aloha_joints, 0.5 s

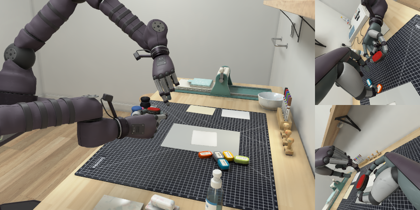R joints 40 78 67 103 -11 -9 5, 659 105 170, -1 99 -13, 100 1 1, 27, tips 15 12 140, 15 70 140, 7 37 65, -9 37 57, -23 35 52. L joints 4 32 -6 94 -145 -39 57, 692 169 200, 33 6 -94, -18 98 0, 26, tips 15 -12 140, 15 -71 141, 6 -35 80, -9 -32 70, -23 -32 63. Torso joints 489. Camera 931 -746 527, -27 90 -35, 96 29 1
[0.068, 0.555, -0.107, 1.640, -2.535, -0.683, 0.988, 0.22, 0.015, -0.012, 0.140, 0.015, -0.071, 0.141, 0.006, -0.035, 0.080, -0.009, -0.032, 0.070, -0.023, -0.032, 0.063, 0.697, 1.358, 1.178, 1.802, -0.199, -0.149, 0.083, 0.23, 0.015, 0.012, 0.140, 0.015, 0.070, 0.140, 0.007, 0.037, 0.065, -0.009, 0.037, 0.057, -0.023, 0.035, 0.052, 0.489]

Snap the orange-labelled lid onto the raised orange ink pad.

[0.025, 0.895, -0.181, 1.279, -2.458, -0.560, 1.169, 0.22, 0.015, -0.012, 0.140, 0.015, -0.071, 0.141, 0.006, -0.035, 0.080, -0.009, -0.032, 0.070, -0.023, -0.032, 0.062, 0.698, 1.360, 1.178, 1.803, -0.200, -0.150, 0.082, 0.10, 0.017, 0.038, 0.134, 0.017, 0.043, 0.131, 0.007, 0.037, 0.065, -0.009, 0.037, 0.057, -0.023, 0.035, 0.052, 0.490]
